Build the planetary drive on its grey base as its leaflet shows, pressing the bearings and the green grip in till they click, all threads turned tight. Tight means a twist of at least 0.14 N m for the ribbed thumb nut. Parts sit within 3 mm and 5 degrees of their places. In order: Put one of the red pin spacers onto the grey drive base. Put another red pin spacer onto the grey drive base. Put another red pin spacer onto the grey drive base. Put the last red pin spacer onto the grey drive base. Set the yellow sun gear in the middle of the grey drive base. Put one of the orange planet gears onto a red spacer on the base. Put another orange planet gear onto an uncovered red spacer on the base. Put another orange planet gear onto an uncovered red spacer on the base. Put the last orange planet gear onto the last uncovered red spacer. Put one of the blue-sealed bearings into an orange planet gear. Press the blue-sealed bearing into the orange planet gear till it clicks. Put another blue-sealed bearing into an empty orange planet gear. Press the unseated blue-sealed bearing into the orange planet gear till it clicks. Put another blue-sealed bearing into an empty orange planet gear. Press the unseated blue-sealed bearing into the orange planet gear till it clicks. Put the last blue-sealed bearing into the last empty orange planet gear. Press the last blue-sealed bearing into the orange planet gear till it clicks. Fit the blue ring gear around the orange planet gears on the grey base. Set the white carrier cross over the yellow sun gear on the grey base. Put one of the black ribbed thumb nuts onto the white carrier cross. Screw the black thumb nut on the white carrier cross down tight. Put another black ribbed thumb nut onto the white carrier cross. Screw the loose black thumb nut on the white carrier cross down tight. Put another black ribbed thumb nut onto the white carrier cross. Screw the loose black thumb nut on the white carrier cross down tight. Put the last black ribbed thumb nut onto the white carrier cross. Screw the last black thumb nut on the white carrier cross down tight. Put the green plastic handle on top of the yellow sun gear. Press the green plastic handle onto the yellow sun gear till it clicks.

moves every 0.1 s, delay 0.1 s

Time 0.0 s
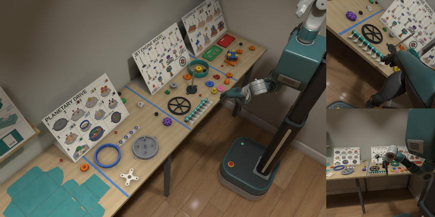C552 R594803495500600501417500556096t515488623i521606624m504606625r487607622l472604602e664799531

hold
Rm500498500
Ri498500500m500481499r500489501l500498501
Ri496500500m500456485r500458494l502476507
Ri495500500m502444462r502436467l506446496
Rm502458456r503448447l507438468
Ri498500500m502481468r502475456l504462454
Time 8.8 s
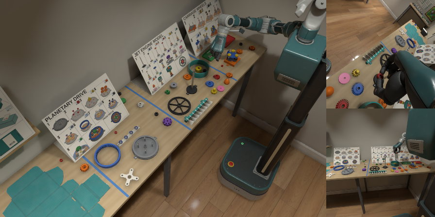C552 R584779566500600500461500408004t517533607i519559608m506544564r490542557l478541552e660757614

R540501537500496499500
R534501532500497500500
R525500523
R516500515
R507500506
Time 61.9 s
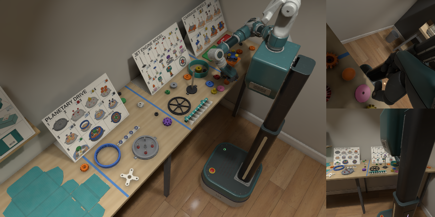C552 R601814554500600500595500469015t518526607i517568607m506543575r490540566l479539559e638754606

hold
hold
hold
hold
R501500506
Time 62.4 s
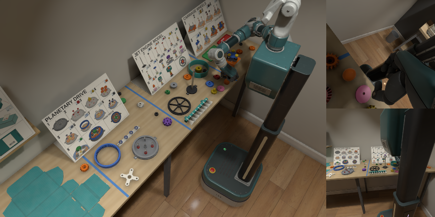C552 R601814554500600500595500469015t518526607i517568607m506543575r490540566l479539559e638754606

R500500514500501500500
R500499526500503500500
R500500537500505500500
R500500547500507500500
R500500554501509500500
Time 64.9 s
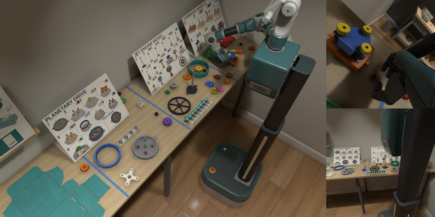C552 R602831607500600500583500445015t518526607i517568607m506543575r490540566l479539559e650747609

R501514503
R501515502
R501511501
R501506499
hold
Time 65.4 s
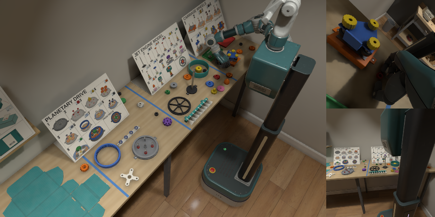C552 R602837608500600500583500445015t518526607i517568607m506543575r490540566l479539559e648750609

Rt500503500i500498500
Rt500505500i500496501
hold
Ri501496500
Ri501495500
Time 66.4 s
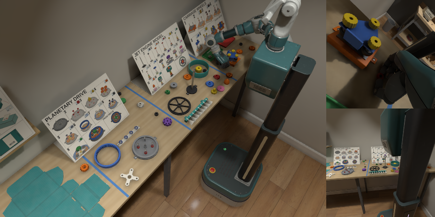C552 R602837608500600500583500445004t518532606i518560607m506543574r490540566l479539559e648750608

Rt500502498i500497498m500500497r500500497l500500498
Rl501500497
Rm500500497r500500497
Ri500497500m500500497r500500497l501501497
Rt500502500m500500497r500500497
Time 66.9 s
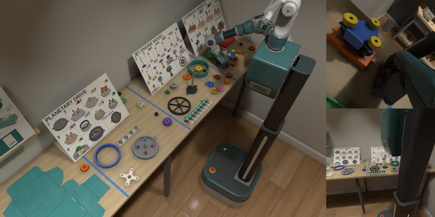C552 R602838608500600500583500445003t518533605i518560607m506543571r490540563l479539557e648750608

R500499499m500500497r500500497l500500498
R500496499t500503499i501496499m500500497r500500497l500500498
R500493499
R500489498m500500497r499501498l500501499
R500485498
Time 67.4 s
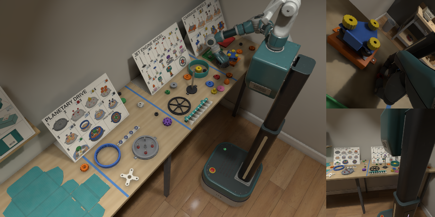C552 R602836608500600500584500445003t518533606i518559608m506543567r491540559l479540553e648749609

R501480499
R501475500i500496498m500501499r500502499l500501499
R500468499
R500464499
R500468498
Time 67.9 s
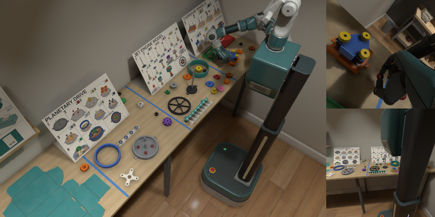C552 R602825608500600500583500445003t518533606i518559608m506544564r490542557l478541552e652745610

R501478498
R500488499
hold
hold
hold
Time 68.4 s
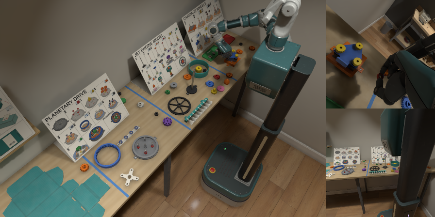C552 R602814608500600500583500445003t518533606i518559608m506544564r490542557l478541552e654741611

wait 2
B499503500
B497511500
B494522500
B491534499
B488544499
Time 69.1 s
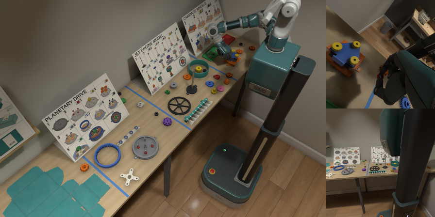C552 R601815605500600499583500445003t518533606i518559608m506544564r490542557l478541552e653741607

B486553499
B485558500
B484562499
B483563499
B483563499
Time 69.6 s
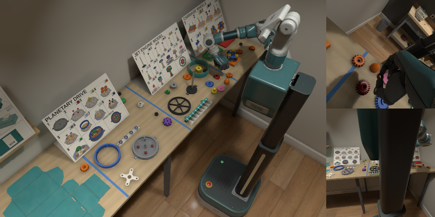C552 R592814576500600500583500445003t518533606i518559608m506544564r490542557l478541552e644741579

B484559500
B486554499
B487547499
B490539499
B492529500
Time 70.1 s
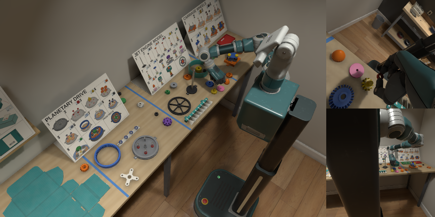C552 R583814548500600500583500444003t518533606i518559608m506544564r490542557l478541552e634741549

B495518500
hold
hold
hold
hold
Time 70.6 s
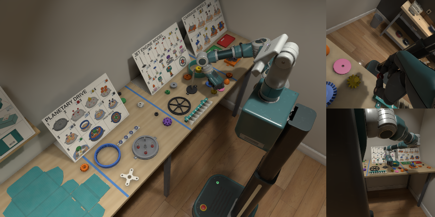C552 R579815538500600500583500444003t518533606i518559608m506544564r490542557l478541552e631741540

hold
hold
hold
hold
R499500498
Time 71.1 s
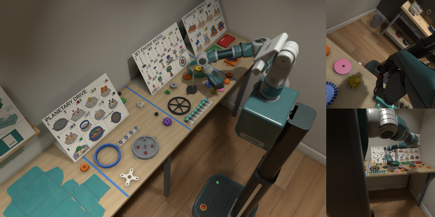C552 R579814538500600500583500444003t518533606i518559608m506544564r490542557l478541552e631741540

R494499494
R487499488500502500500
R476499479500507500500
R466500471500514500500
R457500465500525500500
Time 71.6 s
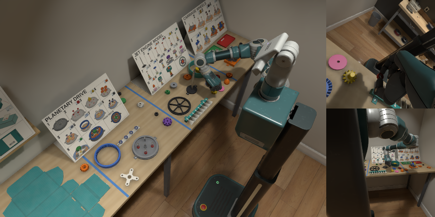C552 R575814534500600500582500442003t518533606i518559608m506544564r490542557l478541552e627743540

R453499461500535500500
R452499460500540500500e482511495
R452499460501542500500e485510495
R451499460501543501500e488511495
R451499459500543501500e490512494
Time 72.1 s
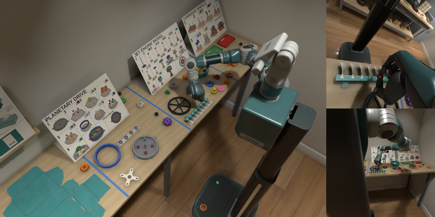C552 R549815514501600500531500405003t518533606i518559608m506544564r490542557l478541552e615750537

R451499459500542501500t500503500i501495498e490512493
R450499460500542501500e488511493
R450500459500543501500
R451500459501543501500
R452500460501542501500e477520483
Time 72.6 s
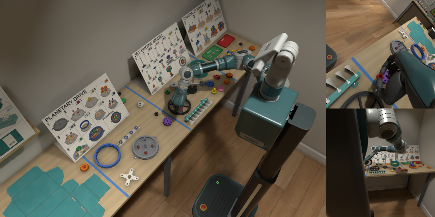C552 R522815493501600500455500411004t518532607i518559608m506544564r490542557l478541552e607756534

R453499461501541501500e473527476
R452499460501541501500e467529469
R450499460501542502500
R449500460501541502500
R451502460501537501500e452517448
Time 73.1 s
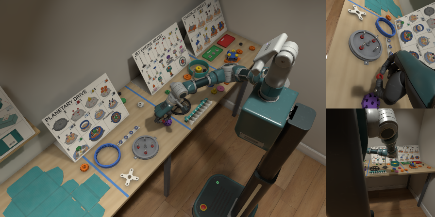C552 R496815472501600499406501467004t518532607i518559608m506544564r490542557l478541552e590769519

R455506463501527501500e455507452
R462510469502516501500e463502458
R476514481502508501500e478502471
R489515492
R498511498
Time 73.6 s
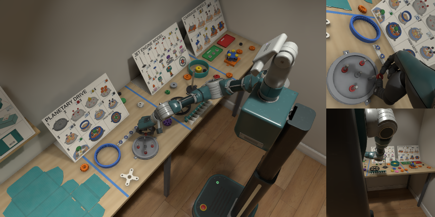C552 R474819455501600499400501509004t518532607i518559608m506544564r490542557l478541552e570774497

hold
hold
hold
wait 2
R501500500
R501500501
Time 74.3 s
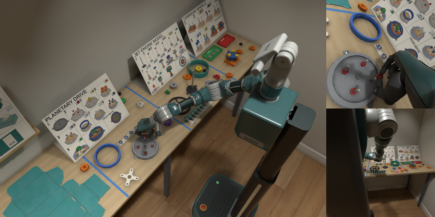C552 R473822455500600500400500510004t518532607i518559608m506544564r490542557l478541552e570774495

hold
hold
hold
R500503500
R499506501
R499505500t501504498i501496498
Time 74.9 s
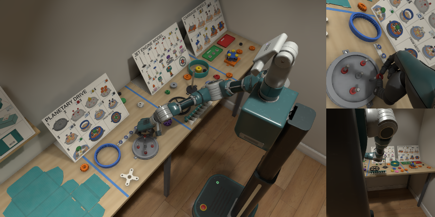C552 R473822455500600500400500510004t518532607i518559608m506544564r490542557l478541552e570775495

hold
hold
hold
R500500499
hold
R500501499
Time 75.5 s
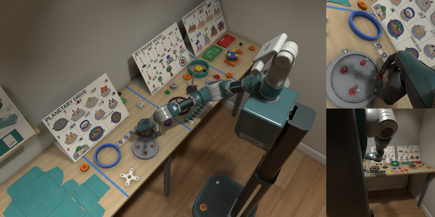C552 R473824456500600500400500510004t518533607i519559608m506544564r490542557l478541552e570775495

R500503499
R501505498
R501505498
R501509499
R501514499
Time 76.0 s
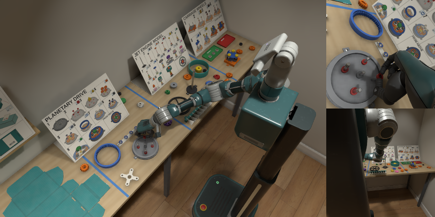C552 R473826456500600500400500510004t518533607i519559608m506544564r490542557l478541552e570775494

R501516499
R501515499
R501513499
R500510499
R501506499
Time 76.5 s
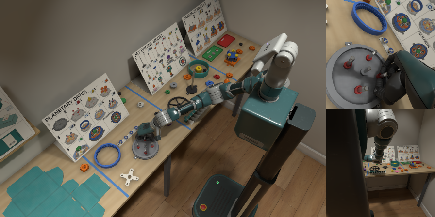C552 R473834456500600500400500509004t518533607i519559608m506544564r490542557l478541552e571778492

hold
hold
hold
Rt500502499i500498499
Rt500499500i500499500
Ri500501500
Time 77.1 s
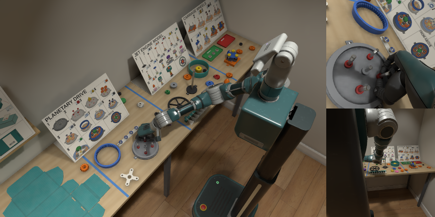C552 R473835456500600500400500509004t518533607i519559608m506544564r490542557l478541552e571778492

Rt500498500i500502500
Rt500498500i500502500
Rt500497500i500503499
Ri500503500
Rt500499500m500499505r500500503l500499502
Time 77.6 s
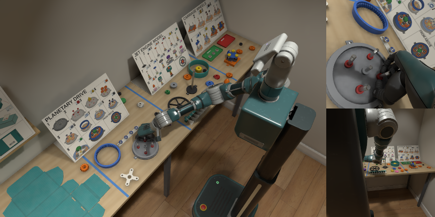C552 R473835456500600500400500509009t518529607i519562607m506544564r490542557l478541552e571778492

R500497499i499502501
R500491499i499502500r500500502
R500483499m500500502r500500502l501499502
R500475499m500500503l501499503
R500470500t499501500m500500504r500500502l501498503e495490510
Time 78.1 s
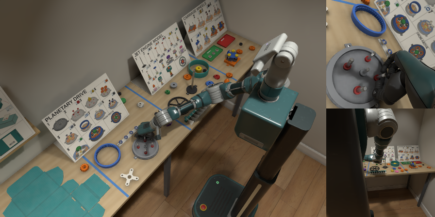C552 R473830456500600500400500510010t518529607i518565608m506543569r490542561l479540555e571777492

R501468500m500500504r500500502e494489510
R501473499l500500502e495491507
R500479499r500500502l500501502
R501488499l500500501
Rr500499501l500500501
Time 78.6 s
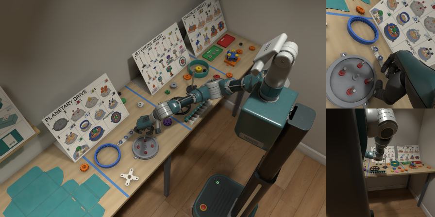C552 R473816456500600500400500510009t517530607i518565608m506543574r490542564l479539559e569773497

R501499499r500499501l500500501
hold
Rr500499501
Rt500499501i499501502
R500500499t501493509i498509511
Rt501478516i497524517
Rt501466515i498533513
Rt500468507i500527505r500500501
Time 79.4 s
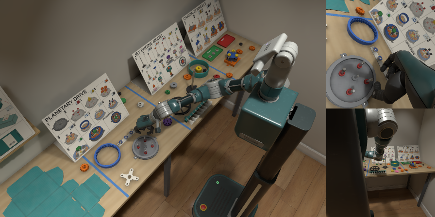C552 R473816456500600500400500510023t518522616i515576620m506543574r490541565l478539560e569773497

Rt498478501i501517499
Rt497490499
hold
hold
R504495502t499510501i500495501
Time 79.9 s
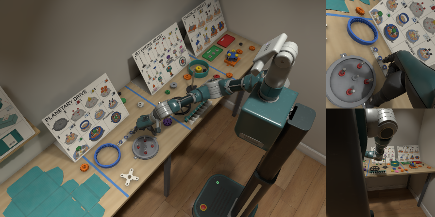C552 R473816456500600500400500510072t516488623i515606624m506543574r490540566l478539560e569773497

R510490507t499511501i500489502
R521489516500501500500t500512501i500489502
R532491525500502500500t500512500i500487500
R541494533500504500500t500512500i500489500
R545497537500506499500t500510500i500490500e542501533
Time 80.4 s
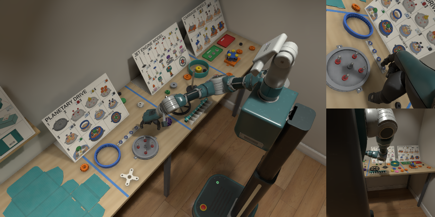C552 R481812463500600500401499511051t515502625i515593626m506543574r490540566l478539560e576773504

R547499538500506499500i500495500e545498533
R547500538500507499500t500503500i500496500e548497530
R547500538500507500500t500506500i500494500r500500499l500500499e550495526
R546500538500507500500t499500500i500498500r500499500l501500500e552491524
R547500538500507499500t500507499i500492499r500500499l500500499
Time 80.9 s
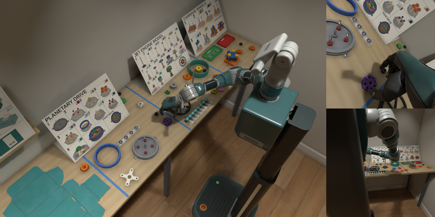C552 R509811486499600500403499524033t515514624i515580626m506543574r490540566l478539559e601773521

R547500538500507499500t500498500i500502500r500500501l500500501
R546500538500507499500
R546500537500507500500
R547500537500507500500
R547500538500507499500e552461511
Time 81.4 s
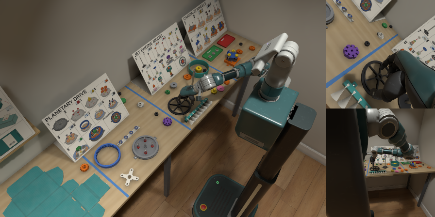C552 R534811507499600500407499537034t515513624i515581626m506543574r490540567l478539560e631763530

R546500539500507499500r500500499e549454509
R546500538500507500500
R547500538500507500500
R547501538500507500500
R547502538500507500500
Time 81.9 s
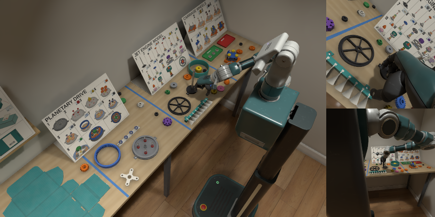C552 R559811528500600500412500548035t515512624i515581626m506543574r490540566l478539560e656739533

R545505537500506500500
R540511533500504499500
R533516527500503499500
R522517516
R511515507
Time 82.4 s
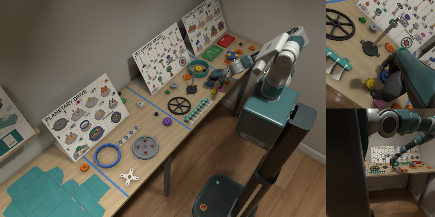C552 R581816546500600499417501555035t515512624i515581626m506543574r490540566l478539560e666718531

R503509501
R500503499
hold
hold
R500507499
R500515500
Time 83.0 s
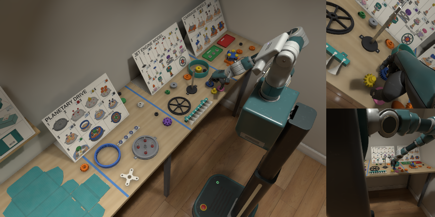C552 R582820547500600499417501555035t515512624i515581626m506543574r490540566l478539560e666719532

R501523500
R501526500
R500521499
R500514499
hold
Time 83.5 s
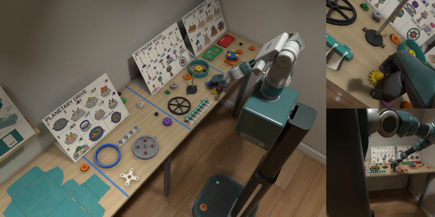C552 R582831548500600499417501555035t515512624i515581626m506543574r490540566l478539560e664728532

hold
R500500498
Rt500503500i500497500
Rt500508500i500492500
Rt500512500i500488500
Rt500511500i500488500
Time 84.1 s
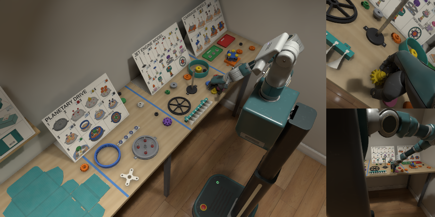C552 R582832548500600500417500555032t515515625i515580626m506543574r490540566l478539560e664729532

Rt500503499i500495499l501500499
Rt500507498i501491498m500500498r500500498l501501498
Rt501513497i502486497m500500497r500500497l501500497
R501500499t501509498i501491498m500500497
Rt501506499i501493499m500500497r500500497l501500497
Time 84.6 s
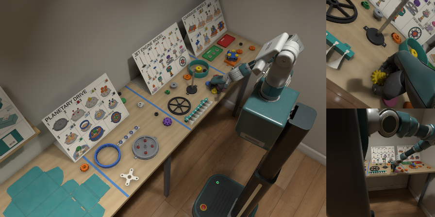C552 R582832548500600499417500555019t515523624i515571625m506543572r490540564l479539558e664729532

Rt500504499i500495499m500500497r500500497
Ri500496499m500500497l500500498
Rm500500497r500500497l500500498
Rm500500497
R500499499m500501498r499501498l500501498
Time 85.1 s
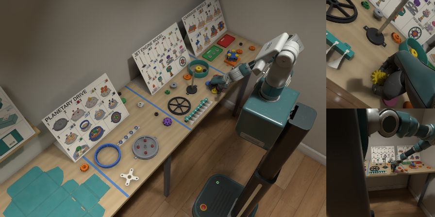C552 R582832548500600499417500555019t515523624i515571625m506543568r491540560l479539555e664729532

R500495499
R500489499
R500480499
R500473498
R497469495500501500500
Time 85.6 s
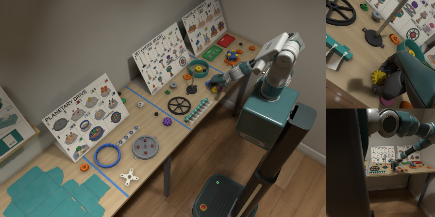C552 R582828548500600500417500555020t515523624i515571625m506544566r490541558l479540553e665725532

R493468490
R485471481500502500500
R477476472500503500500
R475485468500503500500
R478492472500503500500t501504500r500501499l500501500
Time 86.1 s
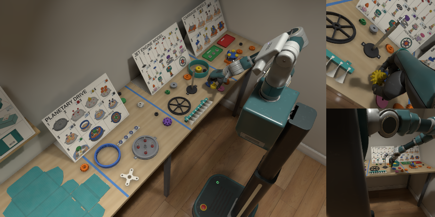C552 R576813540500600500419500558020t515523624i515571625m506544566r490541558l479540553e666720532

R484497479
R489498486
R495499493t501506499i501495500r500501500
hold
hold
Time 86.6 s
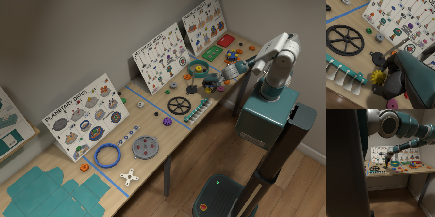C552 R568811531500600499420500560020t515523624i515571625m506544566r490542558l478541553e663729533

hold
hold
B501504500
B504513500
B506523500
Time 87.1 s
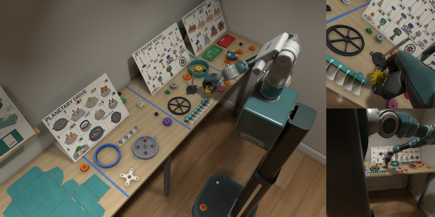C552 R568811531500600499420500560019t516523624i515572626m506544566r490542558l478541553e662729532

B509533501
B511541501
B513548501
B514554501
B515559501
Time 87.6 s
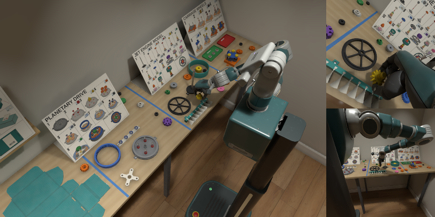C552 R551811516500600499420500560019t516523624i515572626m506544566r490542558l478541553e648730520

B517563501
B518566501
B518567502
B517567502
B517565501
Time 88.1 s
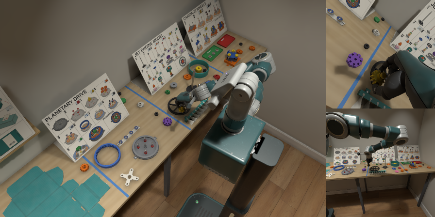C552 R526811495500600499420500560019t516523624i515572626m506544566r490542558l478541553e621729497

B517562500
B516558501
B514554501
B512547501
B510540501
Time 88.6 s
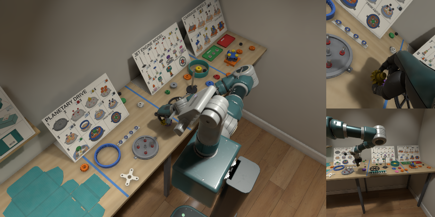C552 R498811470500600499420501559019t516523624i515572626m506544566r490542558l478541553e595729474

B508531501
B506523500
B504513500
hold
hold
